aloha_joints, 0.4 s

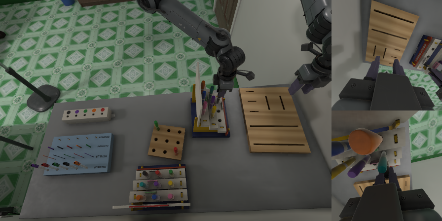R joints -14 8 -54 88 19 -72 128, 183 -10 159, 0 0 -100, -100 6 0, 15. L joints -29 0 -1 114 10 -85 -10, 260 250 253, 0 0 -100, 0 -100 0, 39. Torso joints 755. Base. Camera 617 -210 838, -47 -7 -88, 3 99 -10
[-0.502, -0.007, -0.024, 1.982, 0.182, -1.480, -0.166, 0.42, -0.239, 0.147, -0.934, 1.536, 0.339, -1.259, 2.242, 0.16, 0.755, 0.000, 0.000, 0.000]

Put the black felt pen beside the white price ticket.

[-0.502, -0.007, -0.023, 1.983, 0.182, -1.480, -0.166, 0.42, -0.240, 0.143, -0.928, 1.527, 0.335, -1.251, 2.240, 0.00, 0.755, 0.000, 0.000, 0.000]
